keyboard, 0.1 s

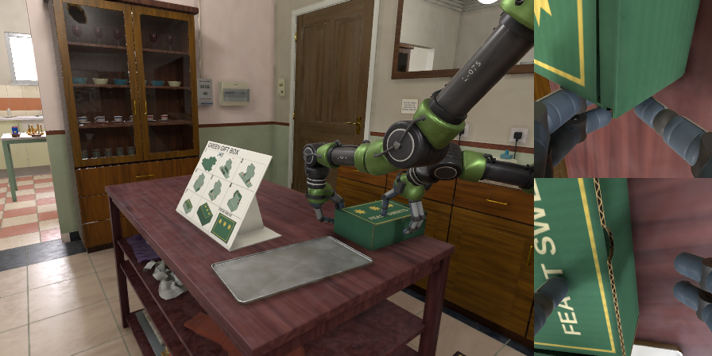R 390 351 921, -12 97 21, 48 24 -84, 78, tips 0 -50 145, 12 45 146, -12 45 146. L 233 384 1046, 55 77 33, -68 64 -35, 15, tips 0 17 145, 12 -15 146, -12 -15 146. Base. Camera 431, 0 24 97, 100 -1 0

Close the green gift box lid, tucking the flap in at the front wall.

R> x18
